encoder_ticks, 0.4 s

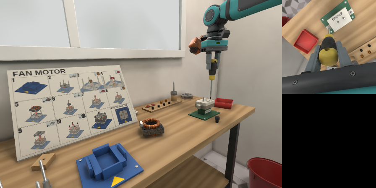R joints 0 -13 105 0 88 12, 521 2 234, 0 0 -100, 20 98 0, 32. Camera 72 581 262, 90 -38 -22, -40 -91 -5
2047,1899,3240,2050,3052,2181,32

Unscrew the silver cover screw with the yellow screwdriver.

2048,1898,3241,2047,3055,2810,22
